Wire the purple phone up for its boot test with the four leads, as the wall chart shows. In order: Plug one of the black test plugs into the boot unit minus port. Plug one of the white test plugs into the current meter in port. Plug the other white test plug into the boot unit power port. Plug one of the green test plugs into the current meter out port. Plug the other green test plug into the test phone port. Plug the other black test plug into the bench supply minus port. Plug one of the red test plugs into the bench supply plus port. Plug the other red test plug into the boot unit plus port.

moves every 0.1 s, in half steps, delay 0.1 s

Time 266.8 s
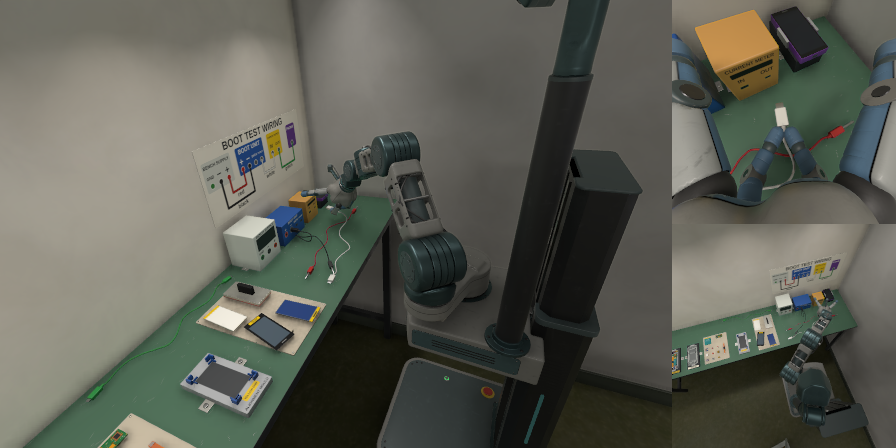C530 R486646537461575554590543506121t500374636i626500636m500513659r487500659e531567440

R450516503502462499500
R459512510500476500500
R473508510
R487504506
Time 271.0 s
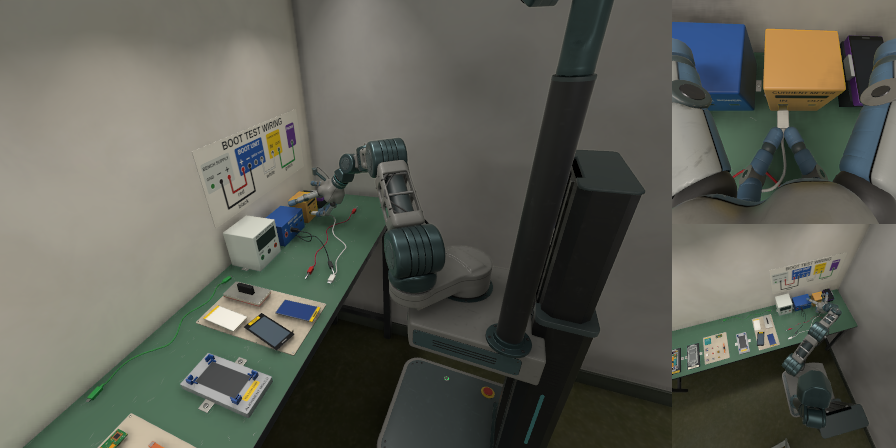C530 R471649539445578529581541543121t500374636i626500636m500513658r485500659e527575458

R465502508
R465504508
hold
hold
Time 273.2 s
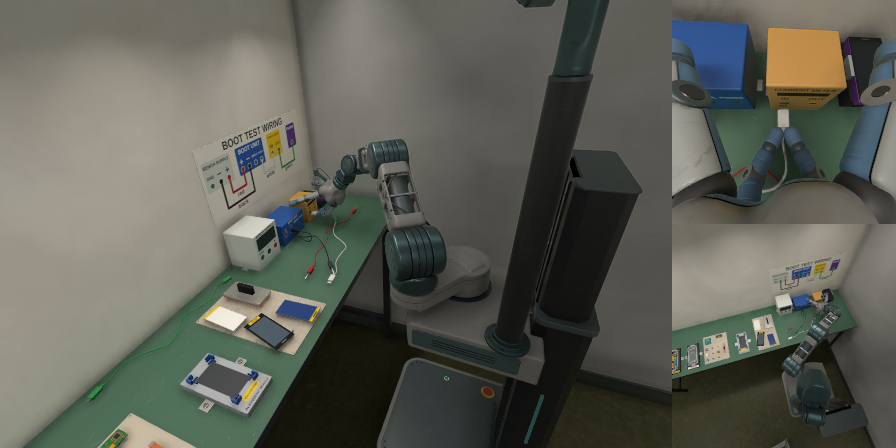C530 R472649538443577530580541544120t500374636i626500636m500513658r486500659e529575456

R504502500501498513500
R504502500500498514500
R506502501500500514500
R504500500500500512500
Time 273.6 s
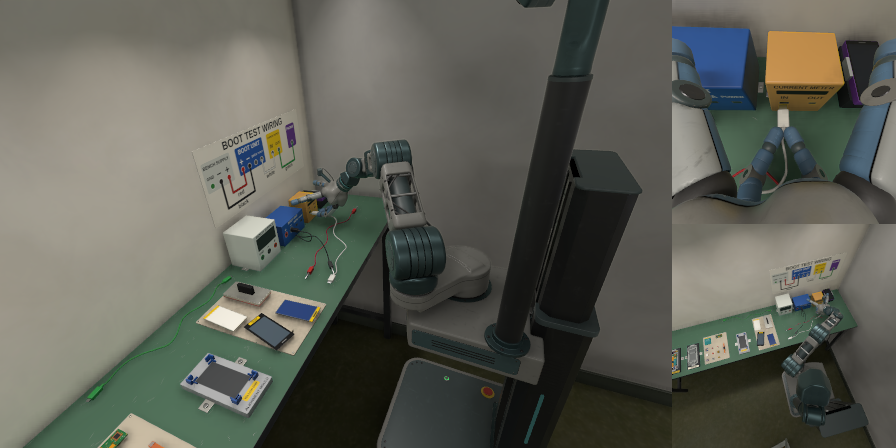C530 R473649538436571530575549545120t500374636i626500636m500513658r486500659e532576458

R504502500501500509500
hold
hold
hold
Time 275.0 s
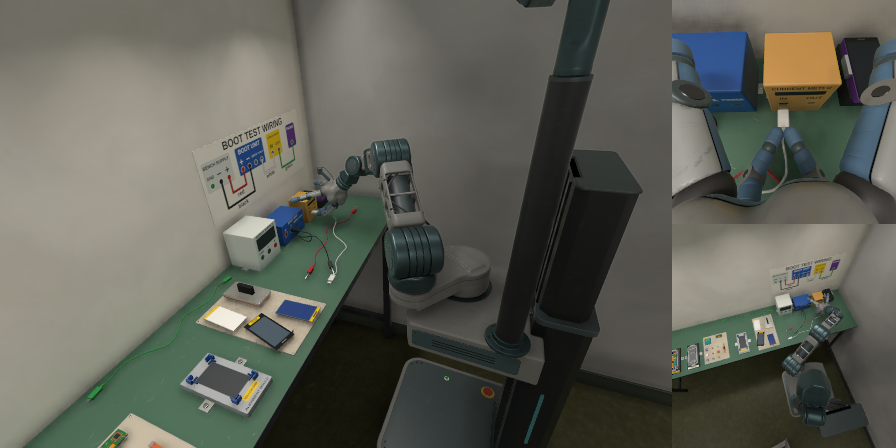C530 R472648538439573529577548541120t500374636i626500636m500513658r486500659e530575458

R498502501
hold
R498500501
R497500502
R497500502
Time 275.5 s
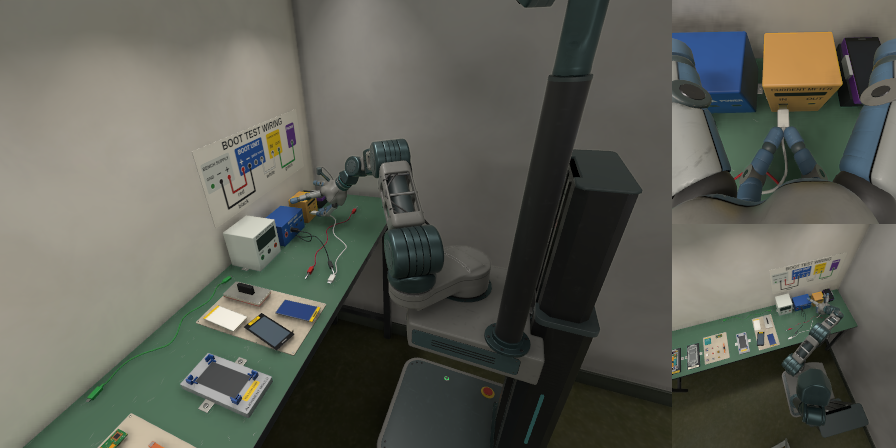C530 R472649539439573529577548541120t500374636i626500636m500513658r486500659e530576459

hold
hold
hold
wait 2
R495500503495500503500
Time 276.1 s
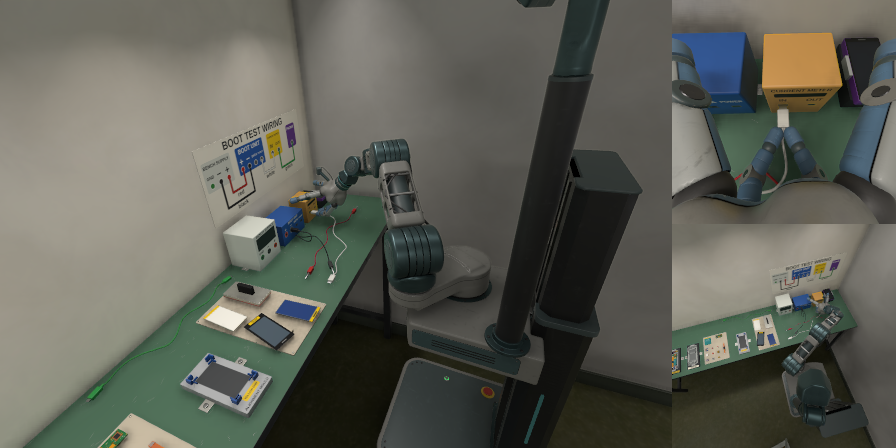C530 R472649539439573529577548541120t500374636i626500636m500513658r486500659e530576459

R493500504490500504500
R492502505
R486500504
R483500504
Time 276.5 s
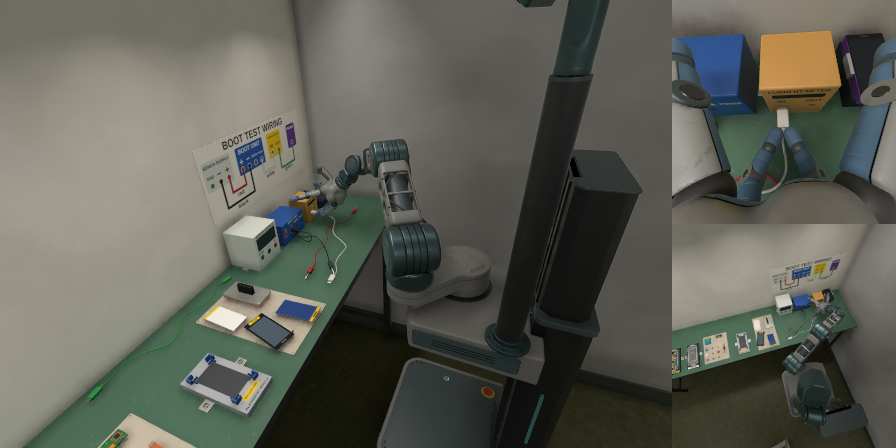C530 R471649539438574526577551539120t500374636i626500636m500513658r486500659e530576461

R483502504
R481502503
R481502503
R483500504
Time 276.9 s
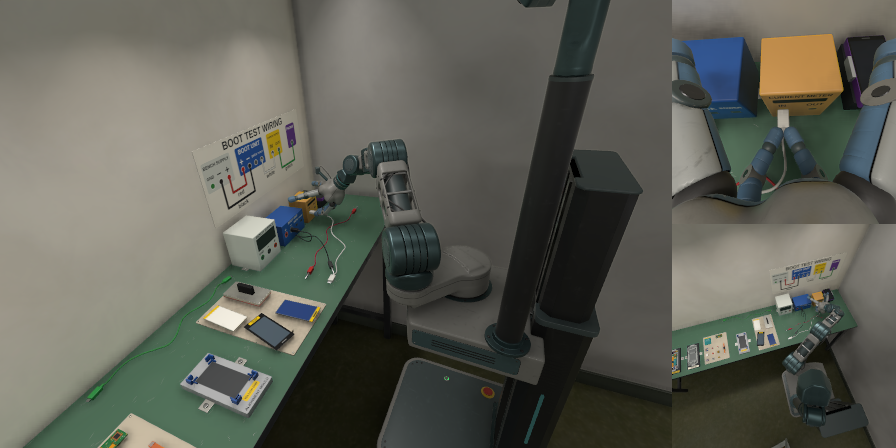C530 R470649540438574526577551539120t500374636i626500636m500513658r486500659e529577462

hold
R483502504
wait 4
R491500501
R500500500500500500500
R502500499
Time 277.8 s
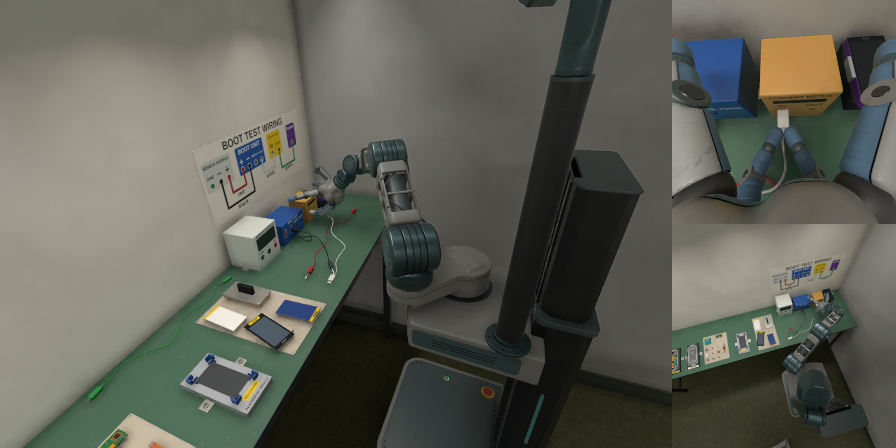C530 R470649540438574526577551539120t500374636i626500636m500513658r486500659e529576462

R503500498
hold
hold
Rm500507500r493500500
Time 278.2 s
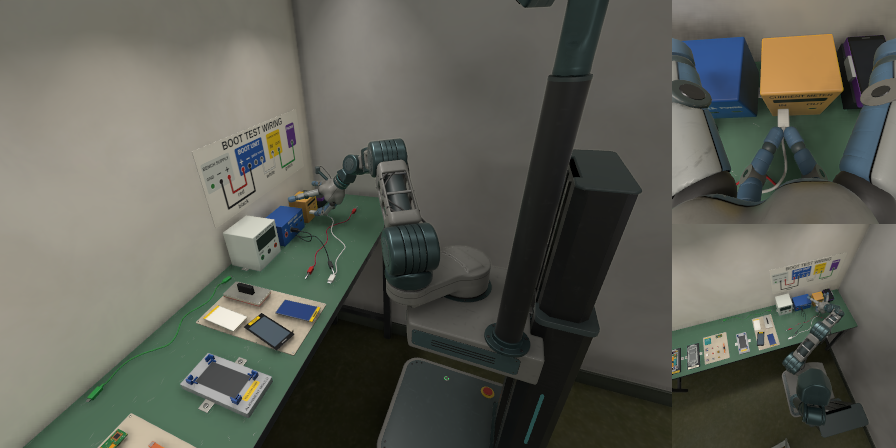C530 R470649540438574526577551539120t500374636i626500636m500513658r486500659e529576461

hold
hold
Rm500506500r494500500
Rm500506500r494500500
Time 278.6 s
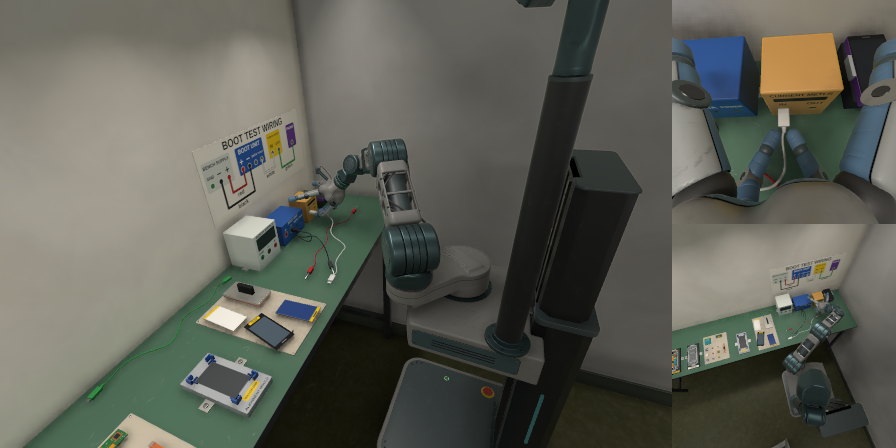C530 R470649539438574526577551539126t500374636i626500636m500519658r480500659e529576461

Rm500506499r494500499
Rm500507499r494500499
hold
hold
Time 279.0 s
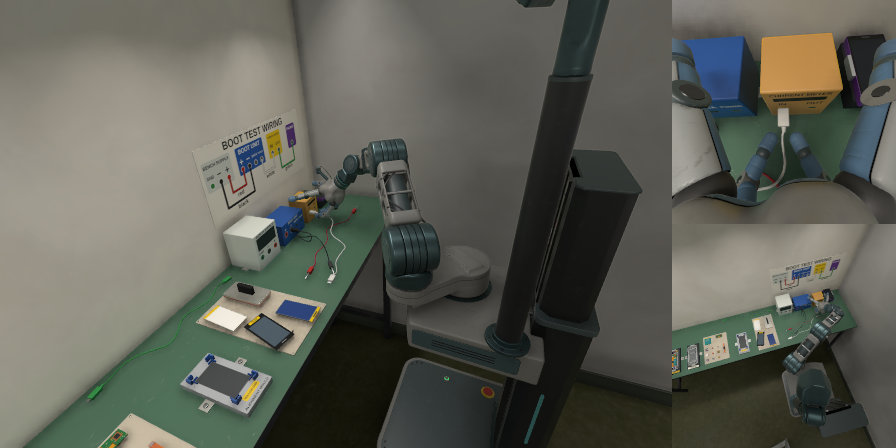C530 R470649539438574526577551538133t500374636i626500636m500526657r473500658e529576461

hold
hold
R504488495500498500500
R509478485500492500500
R519470459501478502500e522494491
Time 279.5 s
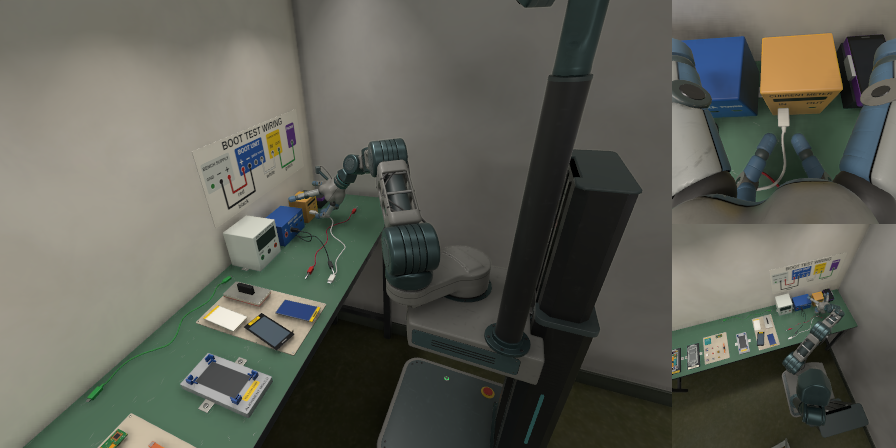C530 R471648539438574526577551539136t500374636i626500636m500528657r472500658e529576461

R525470435503464505500
R527476416503452508500
R524484407502444506500
R522494403500442507500
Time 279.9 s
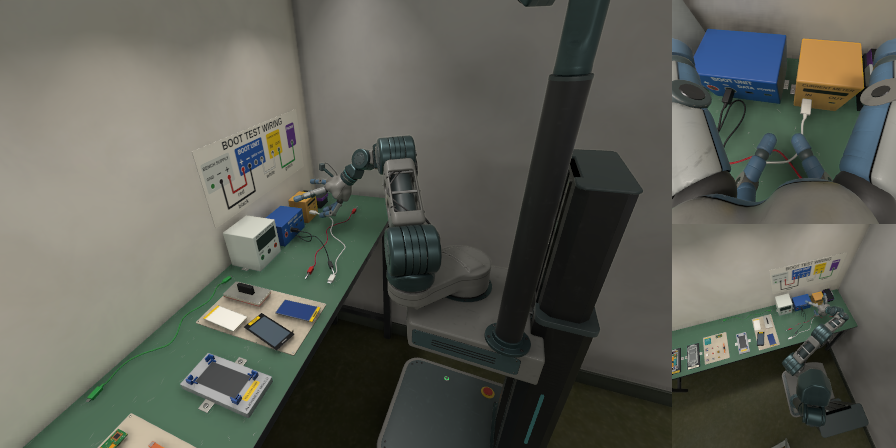C530 R475642527432572513565551556136t500374636i626500636m500528657r472500658e535574459

R519498400500440507500e513494518
R515502400498440508500e504488526
R511504401498440508500e497482528
R509506399496440509500e493482526
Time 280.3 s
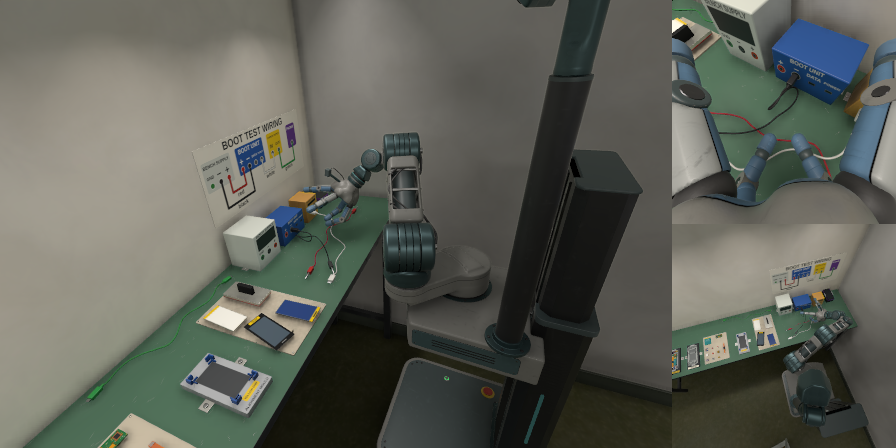C530 R479641503429568481530553579136t500374636i626500636m500528657r472500658e538571462

R508506398495442508500e488488526
R506510397494442506500e482490523
R505512395494440506500e476488518
R505514392494440506500e471488514
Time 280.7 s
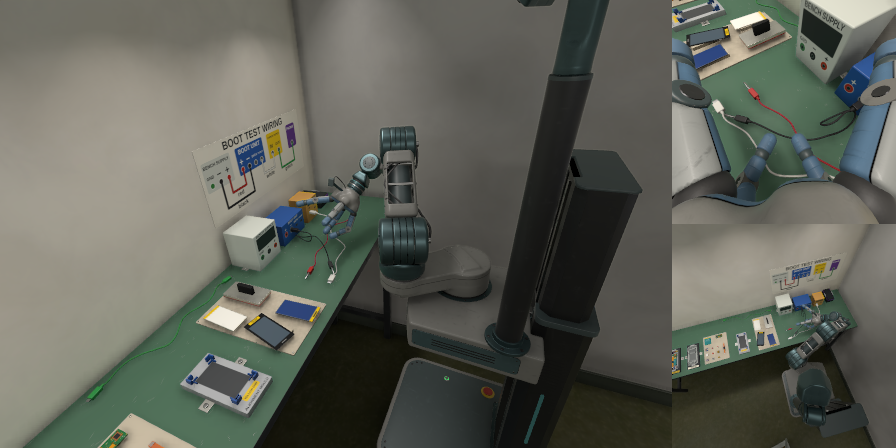C530 R481643484438565456498555583136t500374636i626500636m500528657r472500658e536569465

R505514392494440506500e465488508
R506516390494442506500e461488499
R505520392493446504500
R506520409494456502500
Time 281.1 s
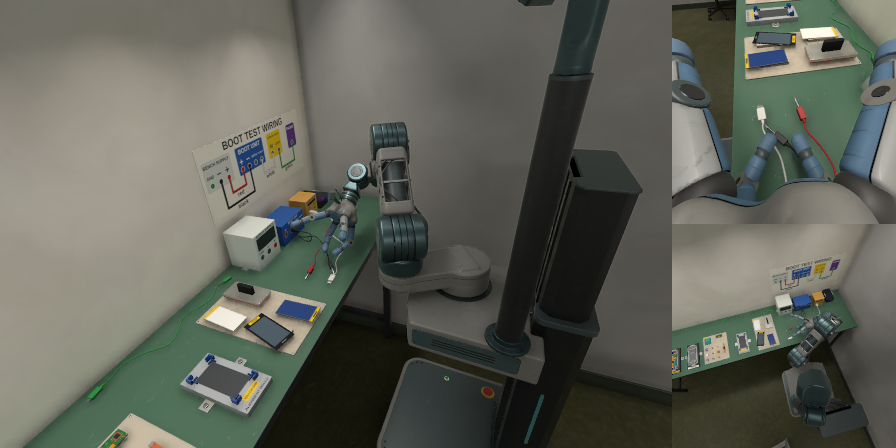C530 R483646462458560432462557573136t500374636i626500636m500528657r472500658e529566466

R507520432496470500500
R505516463498484501500
R502510485498492501500
Re494480506
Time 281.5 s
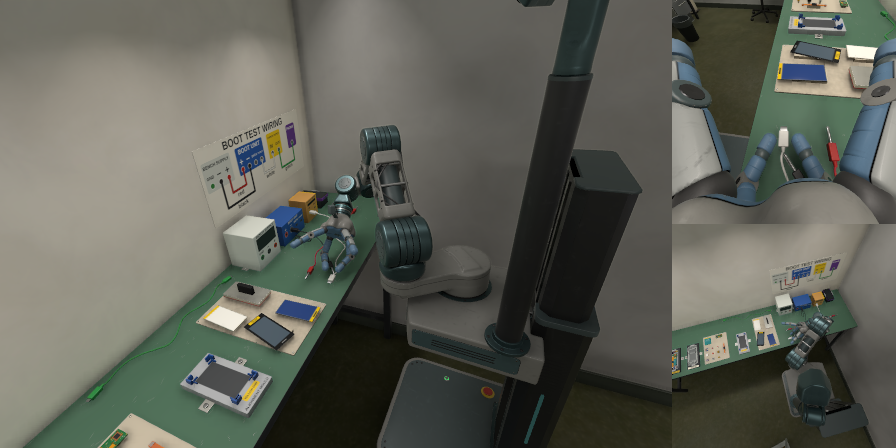C530 R484649447474558422445558561136t500374636i626500636m500528657r472500658e524567462

R500502500
Re498476504
Re498476504
Re498476504
Re498476504
Re498476504
Re498476504
Re498476504
Re498476504
Re498476504
R500494500502502499500
R500484500506504498500
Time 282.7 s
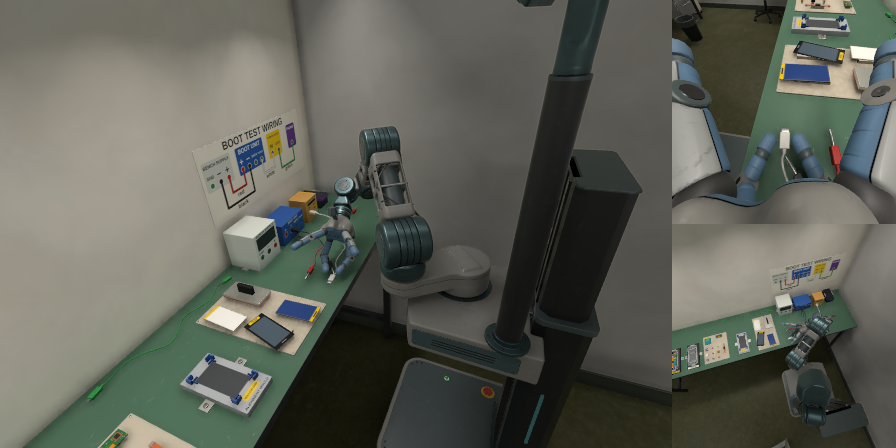C530 R484650446475557422445558560136t500374636i626500636m500528657r472500658e524568462

R499486498510504496500
R497500499513506494500e503470460
R497510499513506494500
R498510501508504497500
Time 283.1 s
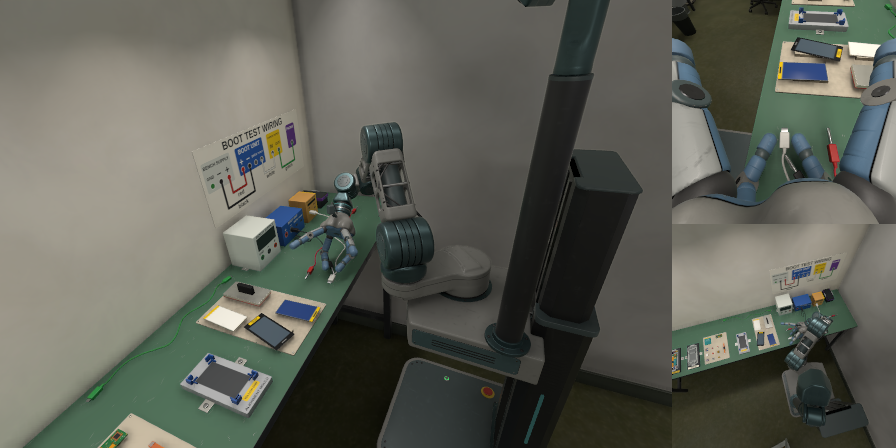C530 R484649446474563426448555565136t500374636i626500636m500528657r472500658e525564457

R500506500504502500500
hold
R500500500
hold
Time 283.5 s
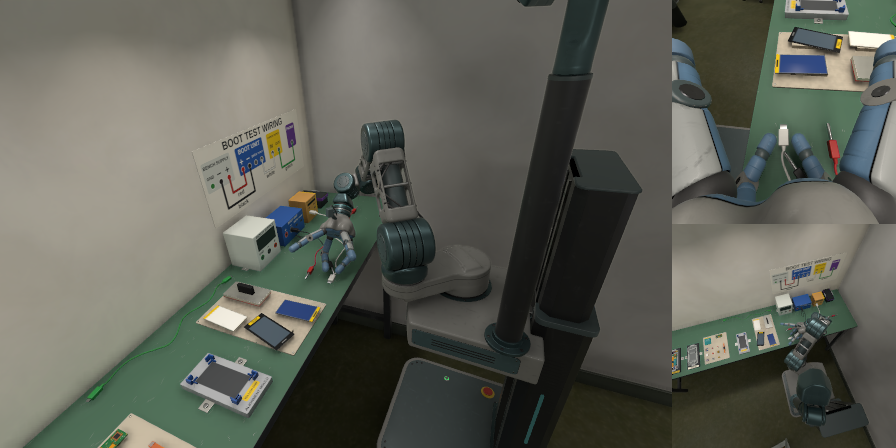C530 R484650446474566430450553568136t500374636i626500636m500528657r472500658e525562454

hold
hold
R500506500
R500514500500498500500
R500524500
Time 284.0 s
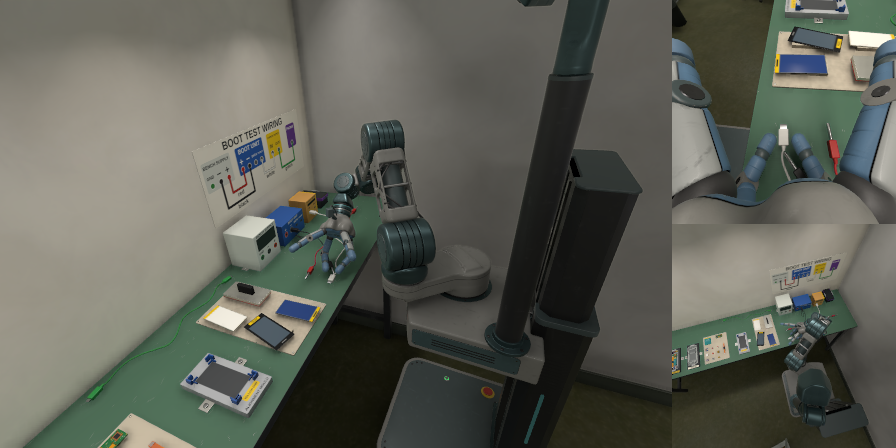C530 R484651446474566430450553568136t500374636i626500636m500528657r472500658e525562454

R500530500498498501500
R501524502
R501512502
R500504500
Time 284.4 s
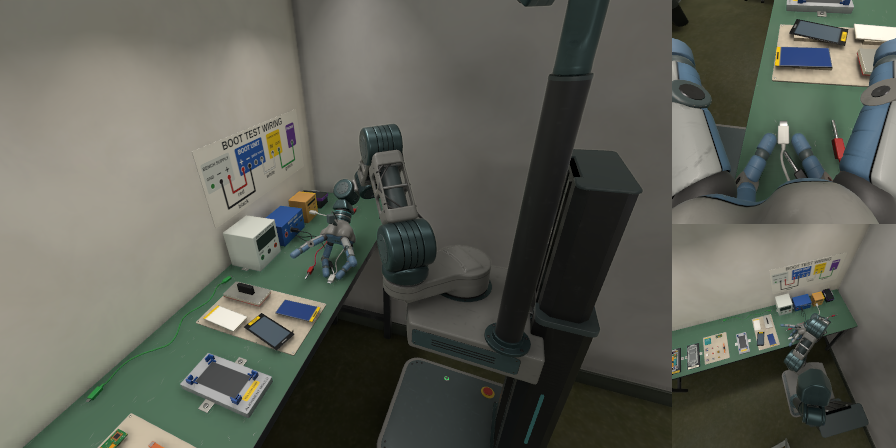C530 R484656447474565429449554567135t500374636i626500636m500528657r473500657e524566457

Rr497500501
Rm500503502r496500501
Rm500504503r494500502
Rm500505503r493500502
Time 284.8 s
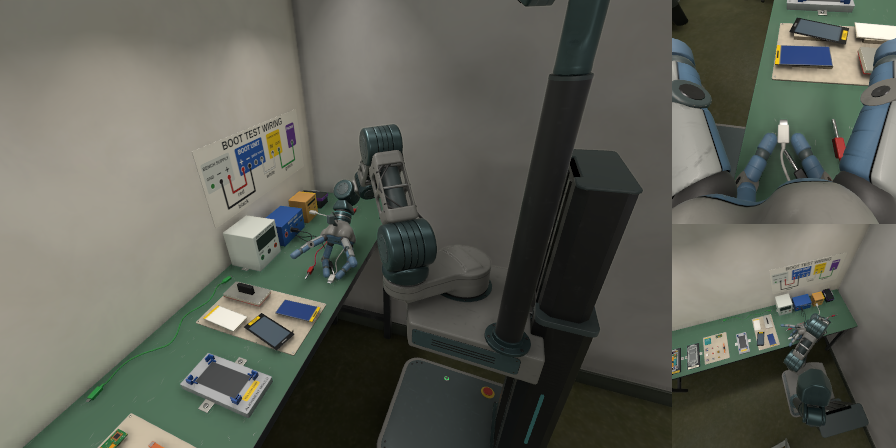C530 R484656447474565429449553567134t500374636i626500636m500527657r473500657e524565456

Rm500507503r491500502
Rm500509503r490500503
Rm500494501r506500501
Rr507500501
R499504498
Rm500498501r502500501
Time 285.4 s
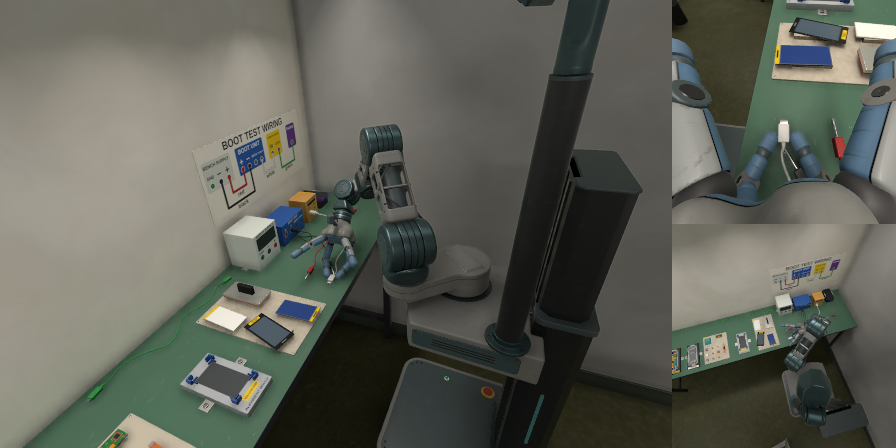C530 R484656447474565429449553567130t500374636i626500636m500523659r477500658e524566456

Rm499500501r500501501
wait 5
R499494498
R499484498
R500470500
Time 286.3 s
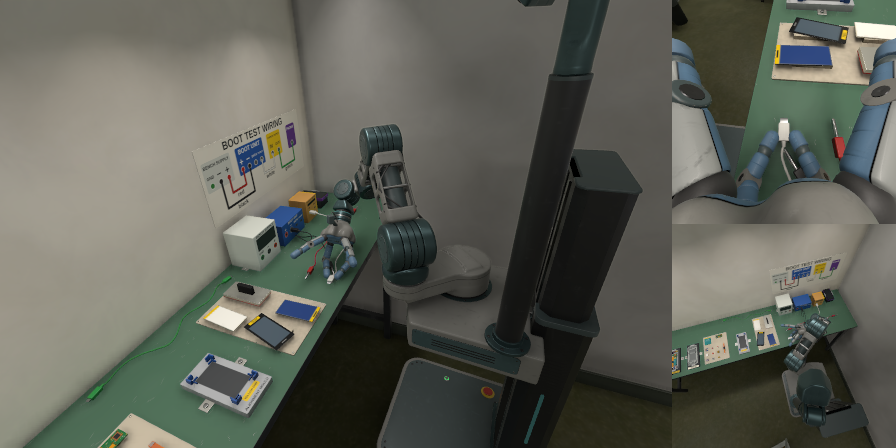C530 R484655447474565429449553567131t500374636i626500636m500523660r476500660e524565456

R502462499m500497500r503500500
R500472500m500496500r504500500
R500486500m500495500r505500500
R500494500
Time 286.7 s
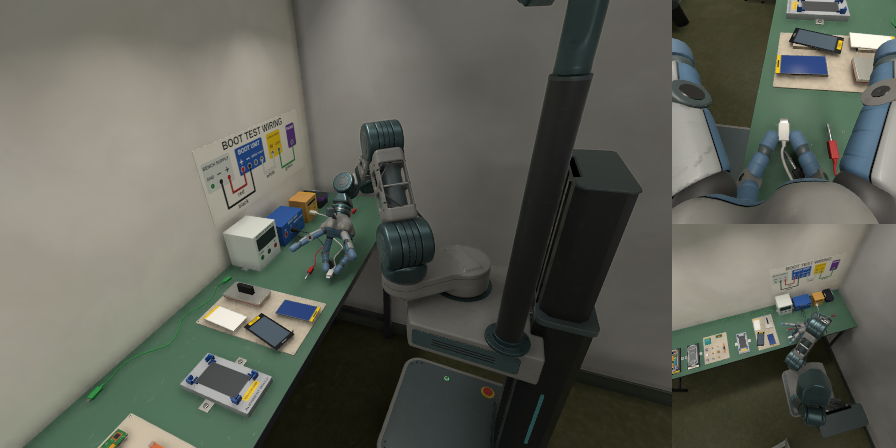C530 R484649446474566429449553568130t500374636i626500636m500523661r476500660e525562454

hold
hold
hold
R496498512
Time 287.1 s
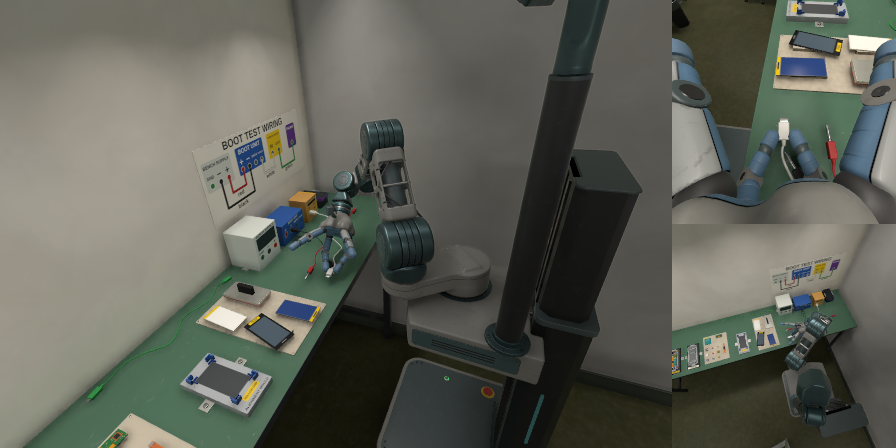C530 R484649446474565429449553567130t500374636i626500636m500523662r477500661e525562455

R488494526
R480492551497498499500
R471490573497496499500
R462496590496496500500e477522609
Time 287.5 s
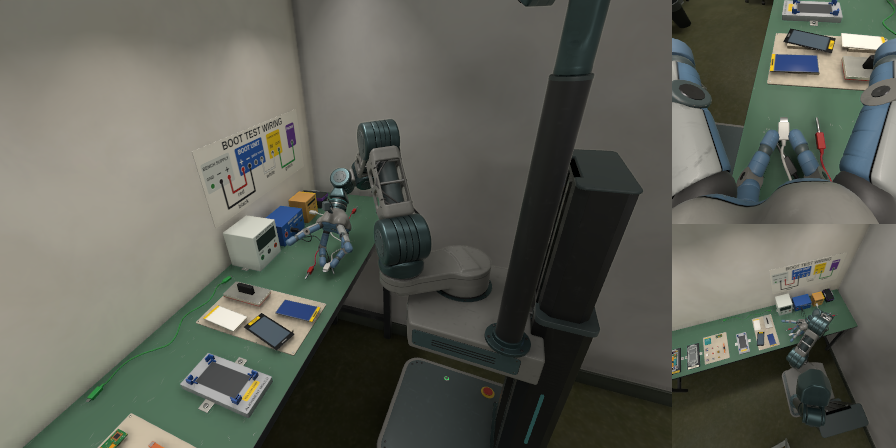C530 R480647456476565428448554566130t500374636i626500636m500522662r477500661e522564465

R460500594496498500500e479524620
R469506581496498500500e487526606
R476508560e493524578
R485508533498500501500e497516547
